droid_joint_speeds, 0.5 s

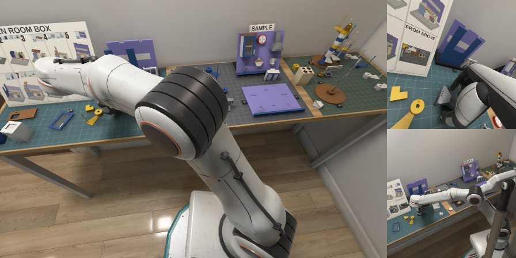R joints -62 31 80 -63 81 73, 478 520 30, 0 -1 -100, 95 -32 0, 45, tips 21 21 177, 22 112 178, 9 62 105, -14 57 94, -30 55 84. Torso joints 327. Base. Camera 12 165 581, 56 5 -83, 9 -100 0

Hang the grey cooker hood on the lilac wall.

[-0.01, 0.06, -0.09, 0.01, 0.01, -0.06, 0.67, 0.000, 0.000, 0.000, 0.000, 0.000, 0.000, 0.000, 0.000, 0.000, 0.000, 0.000, 0.000, 0.000, 0.000, 0.000, 0.000, 0.000, 0.000, 0.000]
